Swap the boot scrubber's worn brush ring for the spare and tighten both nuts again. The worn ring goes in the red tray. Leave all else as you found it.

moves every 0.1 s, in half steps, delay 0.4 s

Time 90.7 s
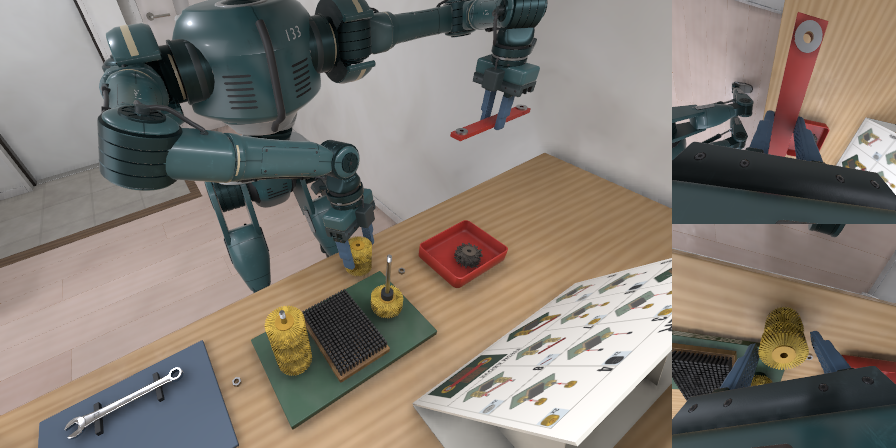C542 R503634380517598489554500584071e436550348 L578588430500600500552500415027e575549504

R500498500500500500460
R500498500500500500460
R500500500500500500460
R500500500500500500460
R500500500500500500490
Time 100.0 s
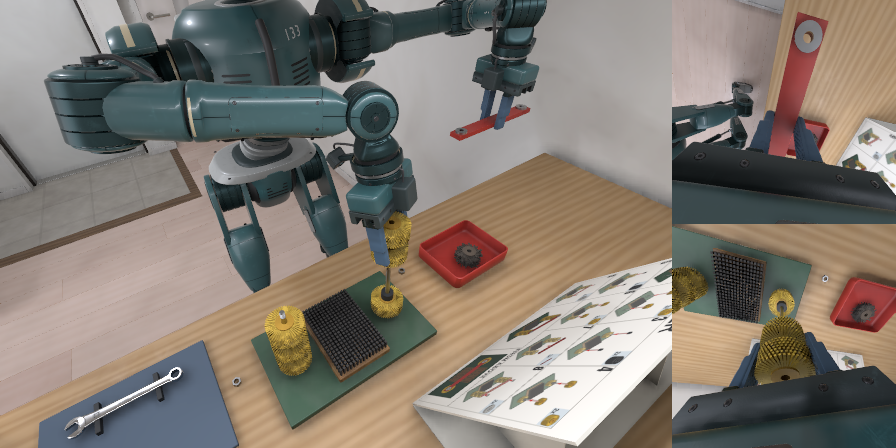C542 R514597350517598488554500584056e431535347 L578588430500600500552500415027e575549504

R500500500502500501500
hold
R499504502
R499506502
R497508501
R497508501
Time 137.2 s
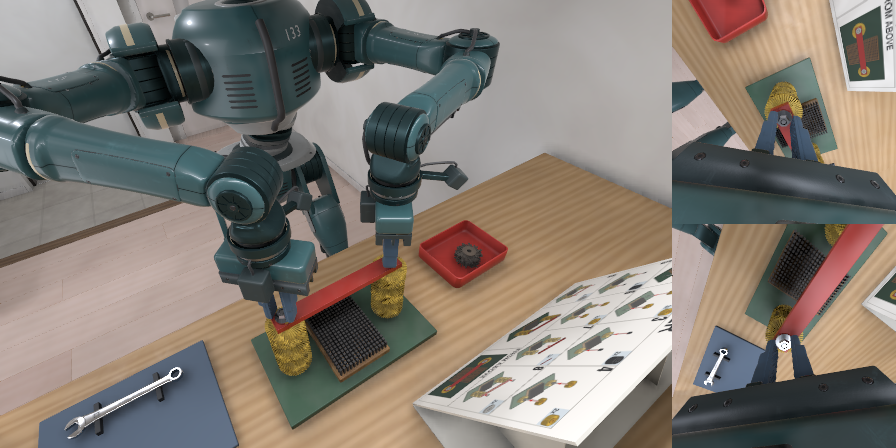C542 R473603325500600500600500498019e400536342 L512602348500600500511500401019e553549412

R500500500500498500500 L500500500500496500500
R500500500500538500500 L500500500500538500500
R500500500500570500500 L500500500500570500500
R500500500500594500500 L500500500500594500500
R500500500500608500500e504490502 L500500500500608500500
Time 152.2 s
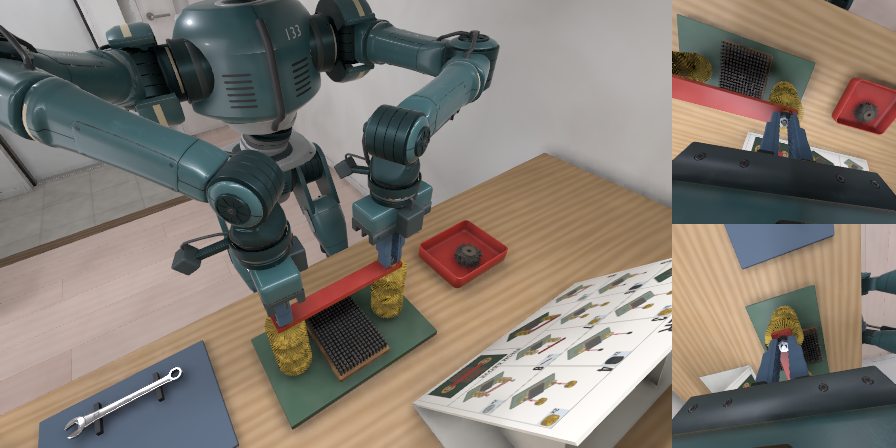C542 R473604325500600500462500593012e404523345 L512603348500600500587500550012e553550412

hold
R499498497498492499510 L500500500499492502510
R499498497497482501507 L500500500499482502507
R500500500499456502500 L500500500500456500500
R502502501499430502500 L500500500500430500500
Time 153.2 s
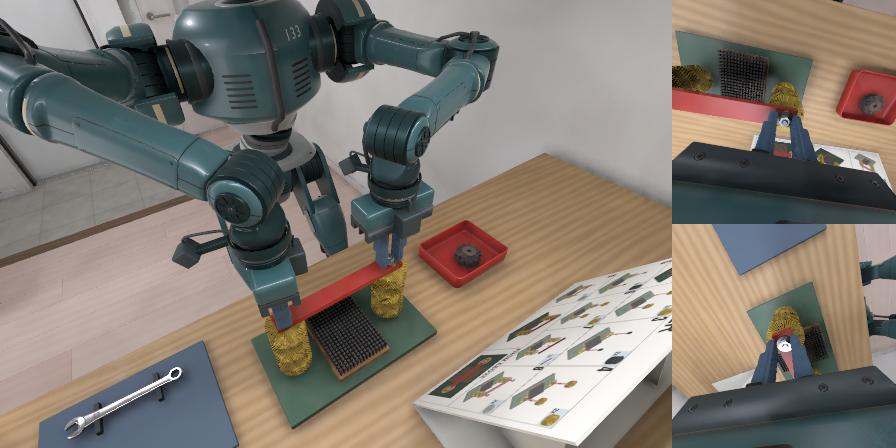C542 R473604325500600499448501586019e404523345 L512603348500600500578500562019e553550412

R500500500500386500500e496512496 L500500500500386500500
R498500499502386501500 L500500500500386500500
R500500500499384502500 L502500501500384500500
R500502500499386502500e499510497 L500500500498386499500e500492500
R500500500500386500500 L500500500498386499500
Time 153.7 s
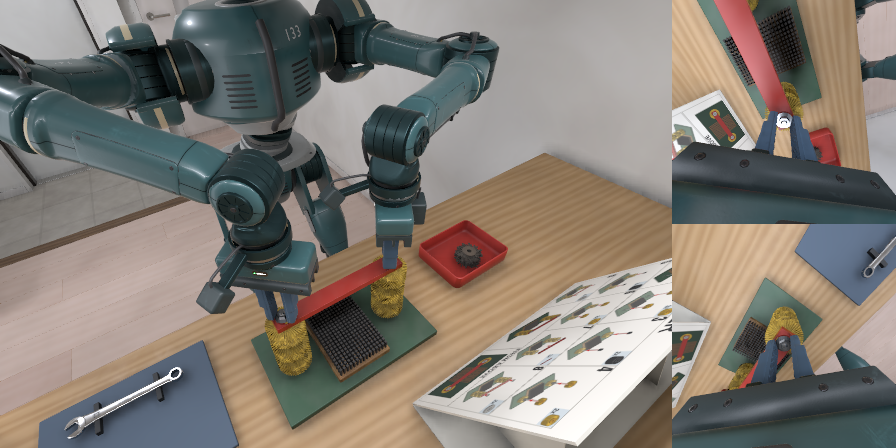C542 R473604325500600500400500500019e403528344 L512603348500600500487500599019e553550412

R500500500502386501500 L500498500500386500500
R500500500499384502500 L500500500500384500500
R500500500499386502500 L500500500500386500500
R500500500500384500500 L499500502500384500500
R500500500502384501500 L500500500500384500500
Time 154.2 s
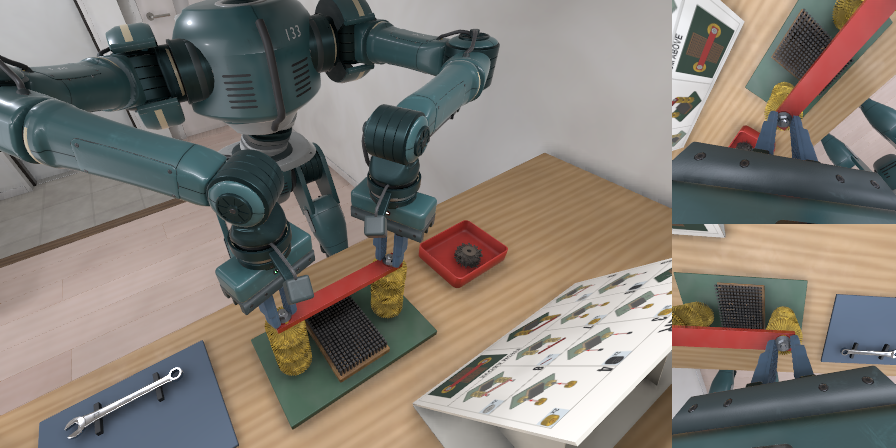C542 R473604325500600500450500414019e402531343 L512603348500600500408500539019e553549412

R500502500501386503500e501508498 L500500500500386500500
R500500500499386502500 L500500500498386499500
R500500500499386502500 L500500500499386497500
R500500500502386501500 L500500500501386498500
R500500500502386501500e498506499 L500500500500386500500
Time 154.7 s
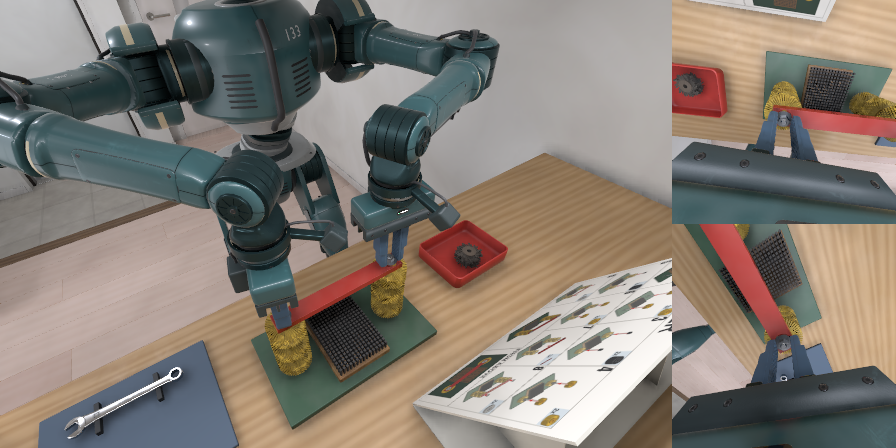C542 R473604325500600500549500413019e401534342 L512603348500600500420500440019e553549412

R500500500500386500500 L500500500500386500500
R500500500499386502500 L500500500500386500500
R500502500499396502500 L498500499500396500500
R500502500499416502481 L500500500498416499481
R500500500500454500500 L500500500500456500500
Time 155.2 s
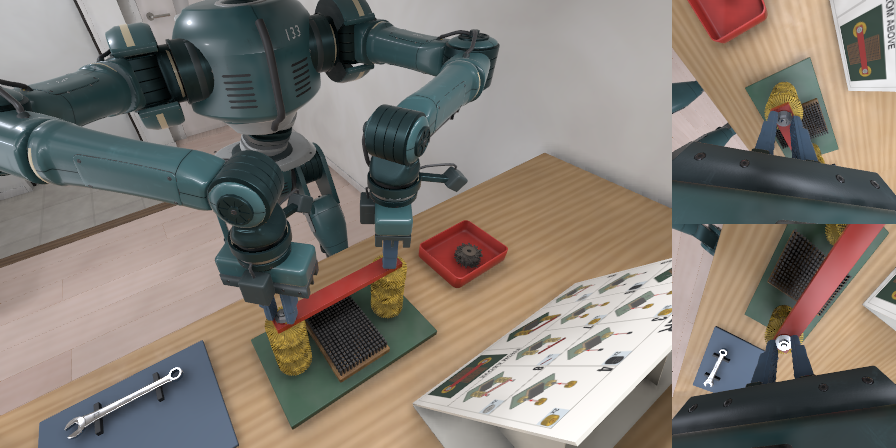C542 R473604325500600500599500487019e400536342 L512603348500600500500500400019e553549412

R500500500502494501500e502494501 L500500500500496500500
R500500500500534500500e504488502 L500500500500538500500
R500500500500562500500 L500500500500570500500
R500500500500582500500 L500500500500592500500
R500500500500592500500 L500500500502606501500
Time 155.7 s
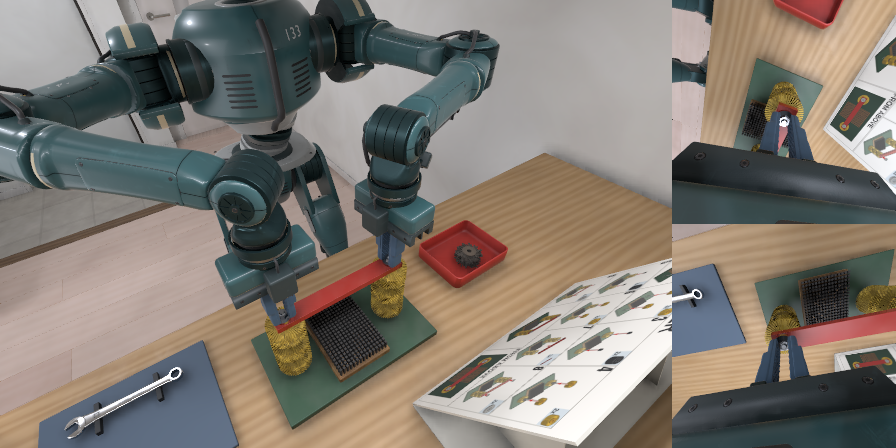C542 R473604325500600500585500552013e400538341 L512603348500600500562500421012e553549412

R500500500498598499500 L500500500502612501500
R500500500499598497500 L500500500500612500500
R500500500499600497500e501486503 L500500500500614500500
R500500500501600498500 L500500500500614500500
R500500500500600500500 L500500500500614500500
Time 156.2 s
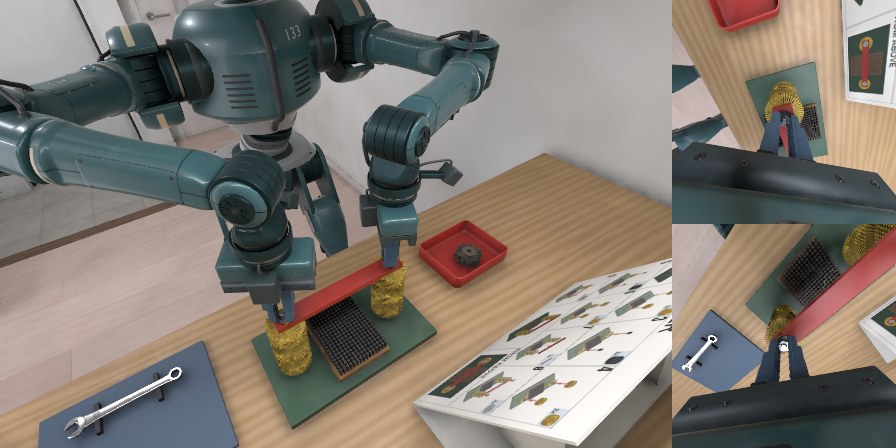C542 R473604325500600500599500483012e401536342 L512603348500600500485500401012e553550412

R500500500498600499500 L501500498500612500500
R500500500498600499500 L501500498502614501500
R500500500498598499500 L499500497502614501500
R501500498500600500500 L499500497500614500500
R501500498501600498500e503486504 L499500497499612502500
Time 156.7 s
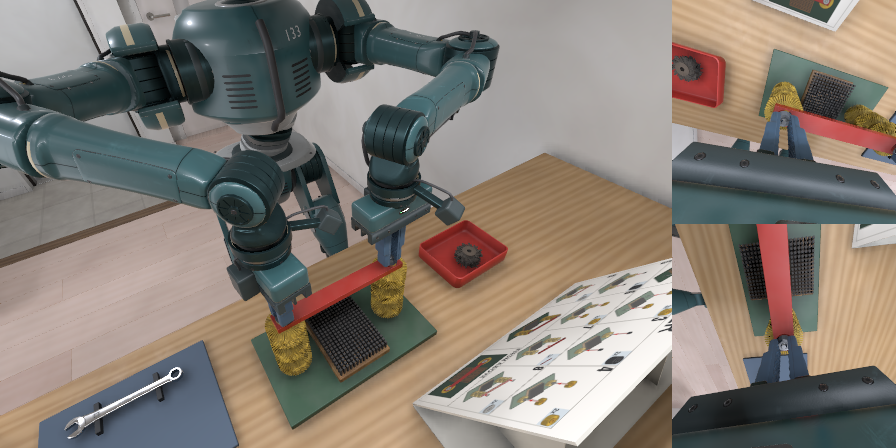C542 R473604325500600500547500412012e401534342 L512603348501600500408500462012e553550412

R501500498499598497500 L498500499499612502500
R501500498498598499500 L498500499501614503500
R501500498498598499500 L498500499502612501500
R501500498498600499500 L498500499502614501500
R501500498498600499500 L498500499500614500500
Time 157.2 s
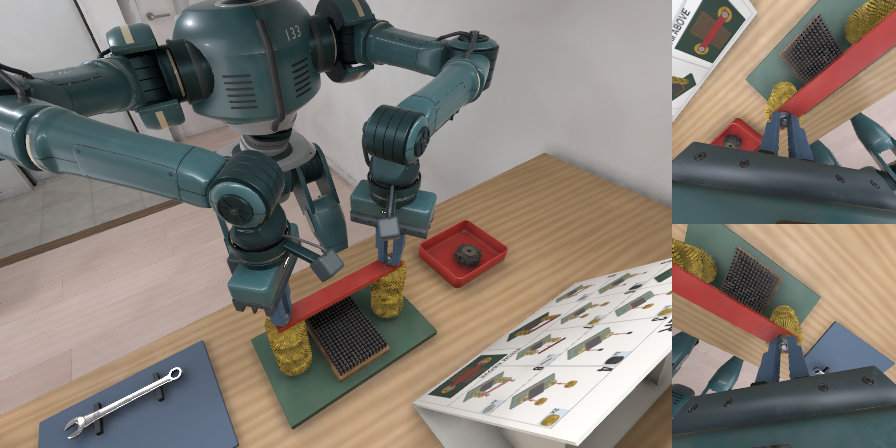C542 R473604325500600500461500408012e401532343 L512603348501600500419501559012e553550412

R499500497498600499500e504484504 L498500499502614501500
R499500497499600497500 L498500499502614501500
R499500497499598497500 L498500499502610501500
R499500497500588500500 L498500499502602501500
R499500497500576500500 L497500501502588501500
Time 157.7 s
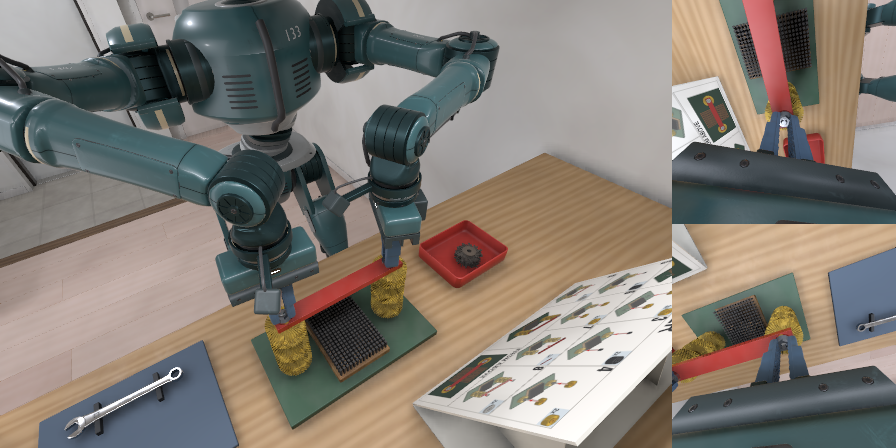C542 R473604325500600500404500474012e402529343 L512603348501600500509500600012e553550412

R499500497500546500500 L497500501500552500500
hold
R499500497498504499500
hold
hold
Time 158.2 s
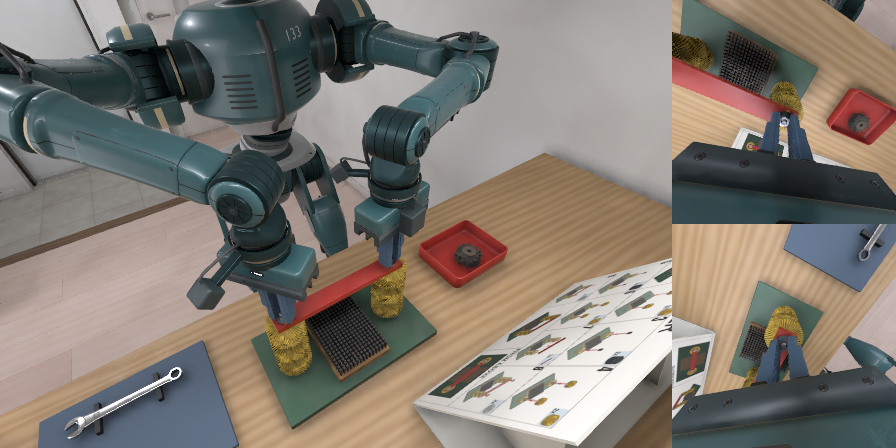C542 R473604325500600500409500541012e403527344 L512603348501600500577500563012e553550412

R499500497500500500510 L498500499501502503510
hold
L500500500500500500500
hold
R498498499 L501496503
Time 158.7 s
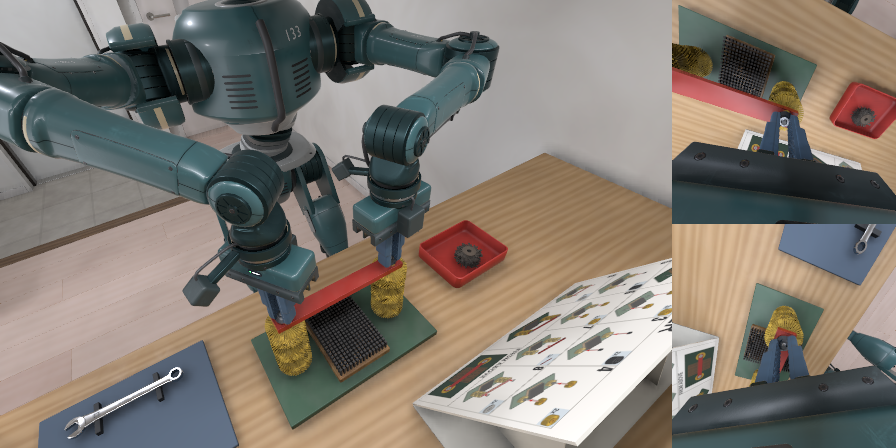C542 R473604325500600500410500543012e403527344 L512603348500600500579500562014e553550412

R494482499500502500500 L501480507
R481466497500504500512e483478507 L502464519500500500540
R451468491500512500500 L506460550500500500540
R420482485500520500500 L513466582500500500540
R402494480500524500500 L515472599500500500536
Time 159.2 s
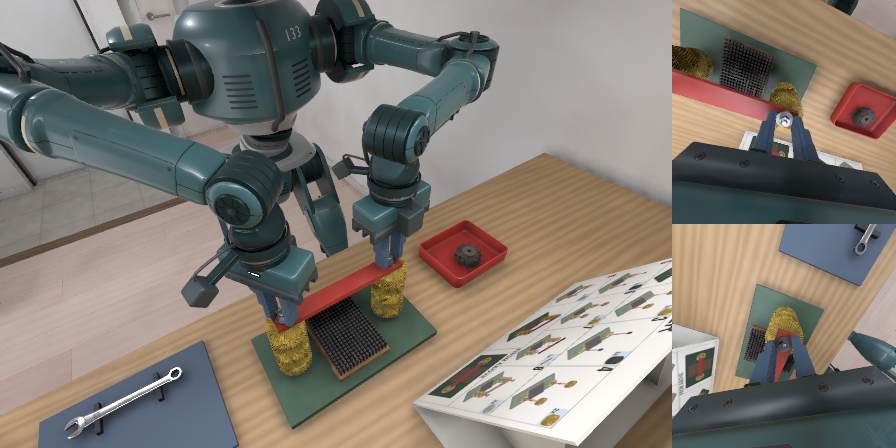C542 R472603325500600500410500544022e402526344 L512601349500600500579500562022e553549412

R399502479500524500500 L513478605
R399514479502524501500e413528513 L514480606e550486570
R401524480502524501500e417536514 L514480607
R405536480500522500500e422544517 L513480605
R409544481499522502500e430548519 L513480605
